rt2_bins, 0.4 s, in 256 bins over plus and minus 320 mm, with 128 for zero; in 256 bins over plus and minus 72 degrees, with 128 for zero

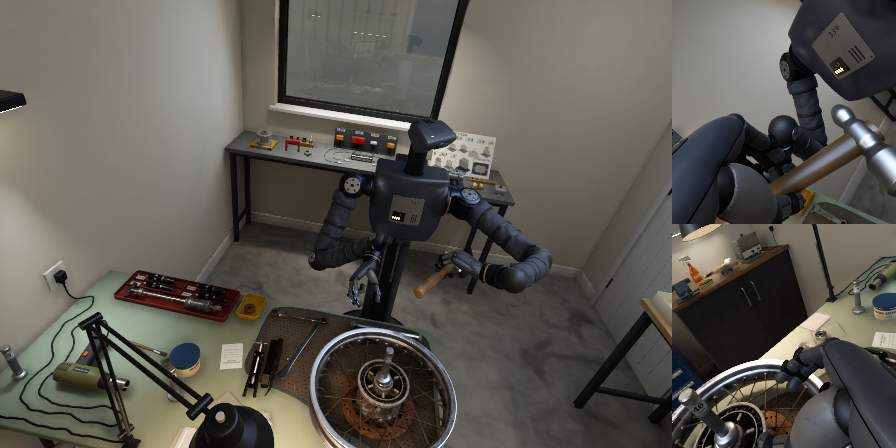R 518 -100 304, 71 41 -57, 50 -87 0, 50, tips 15 15 125, 24 80 126, 6 79 125, -10 40 66, -21 39 60. L 430 126 412, -26 -53 -81, 55 61 -58, 16, tips 16 -29 124, 21 -60 126, 4 -60 125, -12 -60 121, -27 -57 109. Base. Camera 1421 -164 1157, -84 -7 -54, -15 98 11

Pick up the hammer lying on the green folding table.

0 128 128 128 128 128 128 0 128 119 127 127 136 127 127 137 128 127 152 150 124 152 146 128 128 128 128 128 128 254 128 128 128 128 128 128 128 128 128 128 128 128 128 128 128 128 128 128
